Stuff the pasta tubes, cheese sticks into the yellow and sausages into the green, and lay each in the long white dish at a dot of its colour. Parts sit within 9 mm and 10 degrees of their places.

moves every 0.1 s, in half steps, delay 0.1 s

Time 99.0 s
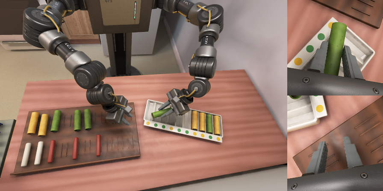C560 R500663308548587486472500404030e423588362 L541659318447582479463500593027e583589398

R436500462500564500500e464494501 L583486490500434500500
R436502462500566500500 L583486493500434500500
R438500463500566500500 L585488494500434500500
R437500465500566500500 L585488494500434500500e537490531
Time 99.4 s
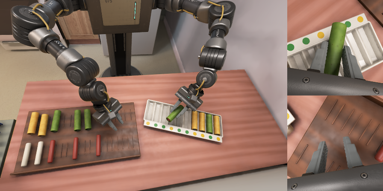C560 R488663301538587467434500425030e415587362 L556656316461582458427500568027e597588406

R434502465499564502500 L585488494500436500500e526486525
R434502465500564500500 L581488496500438500500
R435502466500564500500 L567490498500448500500
R439500469500562500500 L547492498500462500500
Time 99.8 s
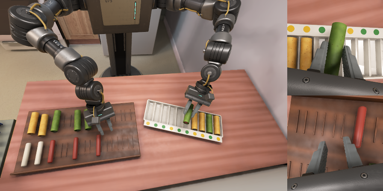C560 R476663294521587455409501458030e414587362 L572654316481582446406500533027e603586412

R451508475500550503500 L528494499501478498500
R466520485500532503500 L513498500
R485522494500514500500
R494514498
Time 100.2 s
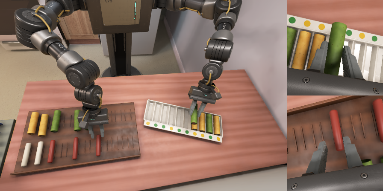C560 R468666290507587451401500486030e417589362 L577653315489582444402500520027e604585413

hold
hold
hold
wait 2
R497508500 L500510503
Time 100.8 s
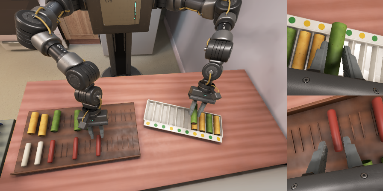C560 R467667290507587450401500487030e417590361 L577653315489582444402500520027e604585413

R497516500 L501524506
R497522500 L501550508
R500522500 L501568508499500502500
R500522500 L502580507
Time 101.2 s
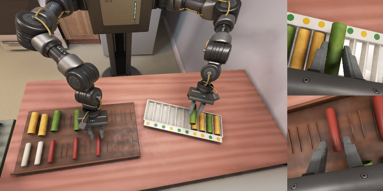C560 R467669290507587451401500487030e416591361 L577657316489582444402500520027e605588413

R500522500 L502572504
R500520500 L500556503
R499520502 L499538502
R499514502 L499522502
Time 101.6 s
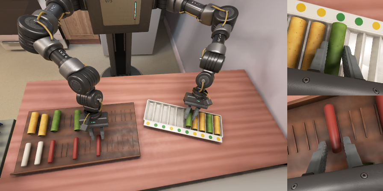C560 R467673290507587451401500487030e416594361 L578671317488582444402500520027e606596412

R499508502 L500510500
R500502500
hold
R500500500
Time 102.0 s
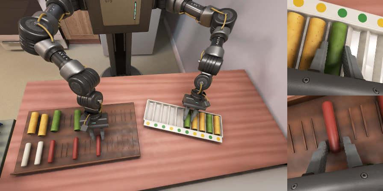C560 R467675290507587451401500487030e416595360 L578674317488582444402500520027e607598412

R500500500499500502484 L500500500500500500510
L500498500500500500505
hold
hold
L502502501
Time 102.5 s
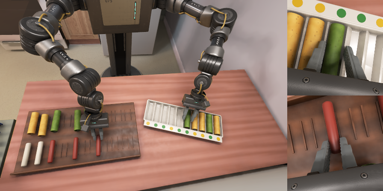C560 R467675290506586450401500487018e417595360 L577674317488582444402500520032e606598412

hold
R500492500
R500478500
R496460509 L500494500
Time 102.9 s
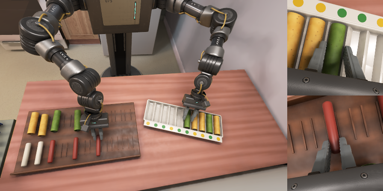C560 R467675290506586450401500487017e417595360 L577674317488582444402500520032e607598412

R491444526500498500500 L500484500
R481448556500496500500e450450513 L500464500
R470466590503494500500e428454516 L499444502
R459490614503492500500e414466518 L499438502
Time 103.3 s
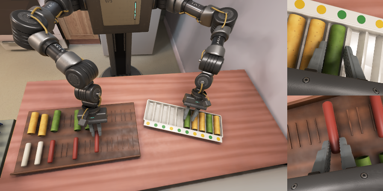C560 R466666294507586450401500486017e412589362 L578672317488582444402500520032e607596412

R454498623503490500500 L499450502
R458502619500490500500 L498470499
R463502612500492500500
R470502593502494501500 L500496500
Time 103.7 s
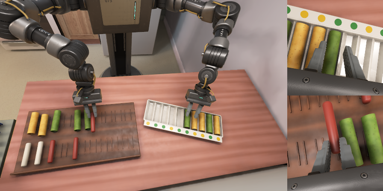C560 R458665316510586451402500480017e396583365 L578662317488582444402500520032e606591413

R477500568502496501500
R487500538502496501500
R494502518
R499502504
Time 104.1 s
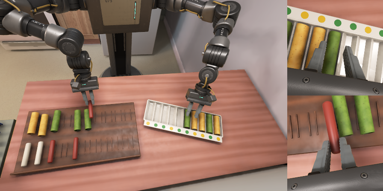C560 R453665330511586451403500477017e389582368 L578662317488582444402500520032e606591413

hold
hold
R493500512 L487498500500506500509
R484500525e487490508 L474496501500514500500
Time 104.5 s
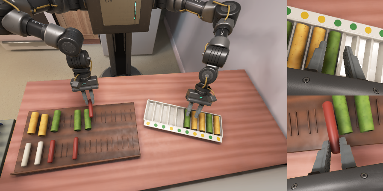C560 R453665330511587451403500476017e389582368 L578662317488582444402500520032e606591413

R467500547 L456492499500526500500
R455502566 L446488499500532500500
R455522566 L440488500500536500500
R466542552501502498500 L439488501498536499500
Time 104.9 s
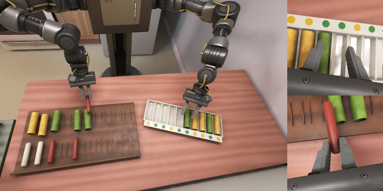C560 R448665338512586451403500476017e384580370 L571661317480582446406500534041e605590412

R482550527 L438490499500536500500e476488485
R494542508 L438492499500536500500
R500522493 L440492500500536500500
R503508482 L440490503500538500500
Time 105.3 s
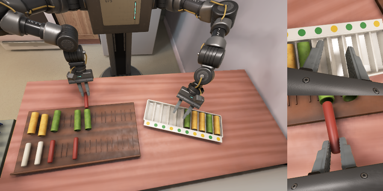C560 R443673345512587452403500477017e382585369 L559659317469582452416500555041e601588409

R507500470 L440488503500538500500
R511500458 L439488501500538500500
R512500451e507500498 L439490501500536500500
R511498448e508504496 L440490503500536500500
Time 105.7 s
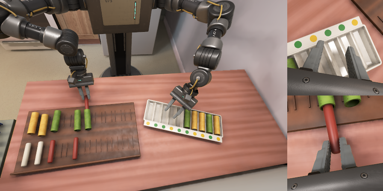C560 R444674340512587452403500477017e382588368 L548657317458582461432500573041e595587405

R511498448e508504496 L442490504500536500500
R512498451 L440490503500538500500
R509500462 L439490501500536500500
R506496472 L440490503500536500500
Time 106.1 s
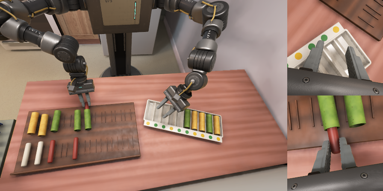C560 R447674330511587452403500477017e383588368 L536655318450582472452500587041e586586400

R504484485 L442490504500536500500
R504466495499498502500 L442490504500538500500
R510442497499492502500 L442490504500538500500
R520430497500484500500 L442490504500536500500
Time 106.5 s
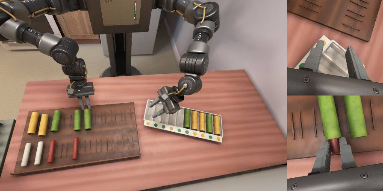C560 R448672326512587452403500477017e384587368 L525653318445582485474500597041e575586395

R542444491500466500500 L453492502502528501500
R562470487500448500500 L463494502500522500500
R578492483500438500500e510510493 L482496501500512500500
R580496483498436499500e517510490
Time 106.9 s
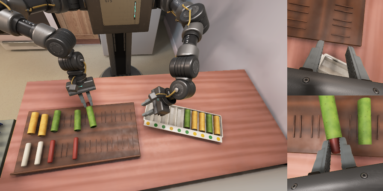C560 R454662325520587455409500458017e384583369 L516652318443582497494500600041e563587391

R582496484498434499500
R578494486498434499500
R578494486501434498500
R575494487501434498500
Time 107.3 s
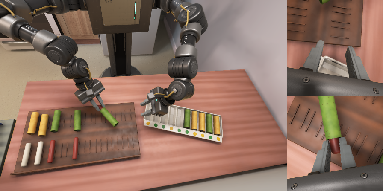C560 R469661322537587467434500425017e388585367 L515651318443582498496500600041e561587391

R575494487498436499500
R574496488498436499500
R570496490498438499500
R566494489498442499500
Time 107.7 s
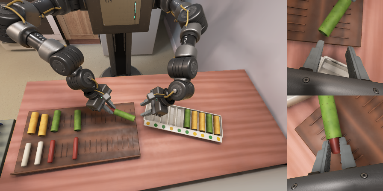C560 R483660319548587486471500404017e399587364 L515651318443582498496500600041e561587391

R547496491500458500500
R532498494500472500500
R514500498500486500500 L499500502
hold
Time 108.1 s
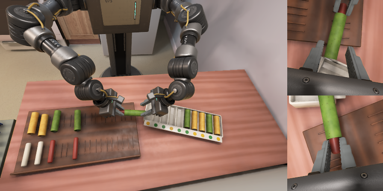C560 R493660318550587501501501400017e413587362 L515651318443582498496500600041e561587391

hold
hold
hold
L493506500
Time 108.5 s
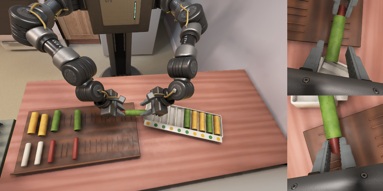C560 R494660318550587502504500400017e415587362 L515651318443582498496500600041e562587391

L484516501
L470530500
L464538498
L466536499
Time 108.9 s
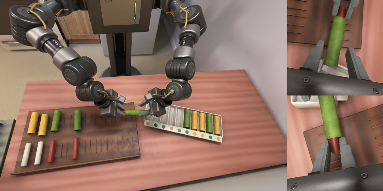C560 R494660318550587502504500400017e415587362 L513654318443582498496500600041e560588391

L476526499
L487516500
L494508501499502502483
R500498500
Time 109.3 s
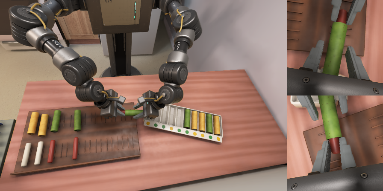C560 R494660318550587502504500400017e415587362 L507660318443582498496500600041e558592389

R500498500 L500500500500500500500
hold
R500498500500500500513
hold
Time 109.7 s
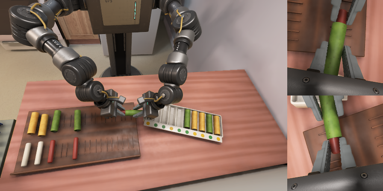C560 R494660317550587502504500400017e415587362 L507660318443582498496500600027e557592389

L502500501500500500497
L502500501500500500497
R499502502 L500500500500500500497
R487506500 L500498500
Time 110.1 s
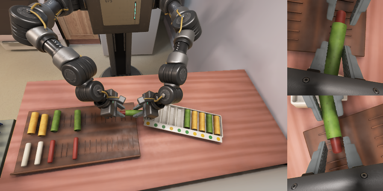C560 R494659317550587502504500400030e415587362 L507660318443582498496500600027e558592389

R473512500
R458516499
R455518496
R467512487
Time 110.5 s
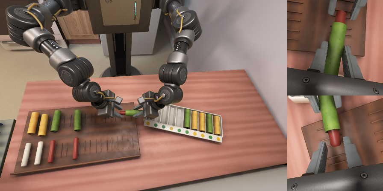C560 R490661317550587502504500400030e411587362 L507660318443582498496500600027e557592389

R483504480
R500500477
R511498478
R521500488
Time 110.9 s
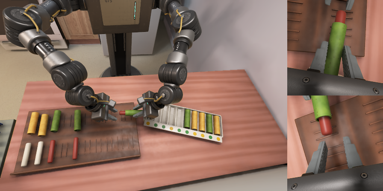C560 R486663314550587502504500400030e410589362 L507660318443582498496500600027e557592389

R526498495
R532498501
R534496501
R533498503
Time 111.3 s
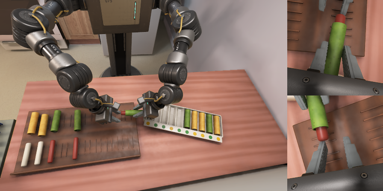C560 R490663312550587502504500400030e415589362 L507660318443582498496500600027e557592389

R529498502 L502500501
R504498501 L514500501
R475498496500504500500 L533498500500494500500
R435500483500520500500 L558494499500476500500
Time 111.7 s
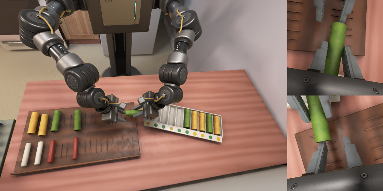C560 R495662313550587502504500400030e420589362 L508660318443582498496500600027e558592389

R407500470500538500500 L574490498500456500500
R384500458498554499500 L588488499500442500500
R375498453498562499500e394498515 L592486497500436500500
R372502451500566500500 L595486497500434500500
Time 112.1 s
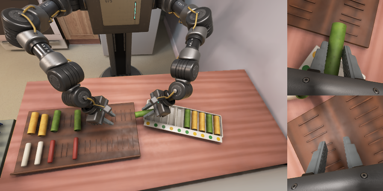C560 R480662308549587492483500401030e405590362 L521659318445582485473500596027e573589394

R372502451500566500500 L595486497500434500500
R371504452500566500500 L598488499500434500500
R368502453500564500500 L598488499500434500500
R368500453500564500500 L598486499500434500500
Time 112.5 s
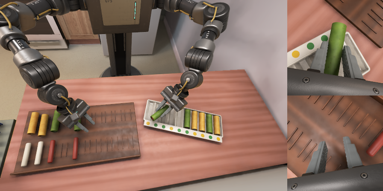C560 R455663298541586472443500418030e387590366 L539657317456582463435500576027e591588402

R368500453500564500500 L596486500500436500500
R368502453500566500500 L596488500500438500500
R367504454502566501500 L590490500500442500500
R374502458500562503500 L567492501500454500500
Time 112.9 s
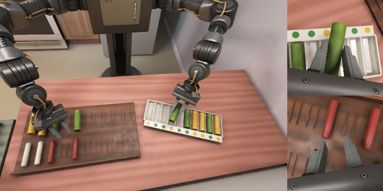C560 R430663289527586457414501448030e377592369 L557654317476582448409500542027e600587409

R385504460499556502500e492500504 L544494501500470500500
R418512473499540502500 L522498501500484500500
R452520484500524500500
R484518495
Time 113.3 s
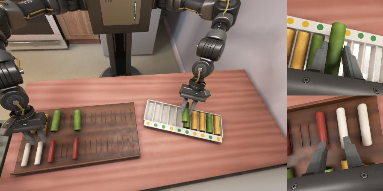C560 R409664282509587451402500482030e375593370 L567653317488582444402499520027e602586411

hold
hold
R502498501
hold
hold
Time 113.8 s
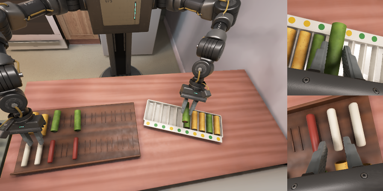C560 R407667281507587451401500486030e375594370 L567653317488582444402500520027e602586411

R500508500 L500510503
R500516500 L501524506
R498522499 L501550508501500498500
R498522499 L501568508e505532494
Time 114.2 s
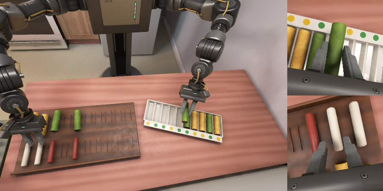C560 R407668281507587451401500486030e375595370 L568656318488582444402500520027e603587411

R498522499 L501578508e506538495
R498520499 L501572506e506540495
R498520499 L500556503e504534495
R497520500 L500540500e501524496
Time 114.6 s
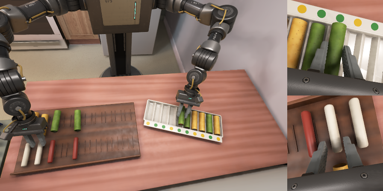C560 R406672281507587451401500486030e375597369 L568670319489582444402500520027e604594410

R499516502 L500522500e500512497
R500508500 L500510500
L499502502
hold
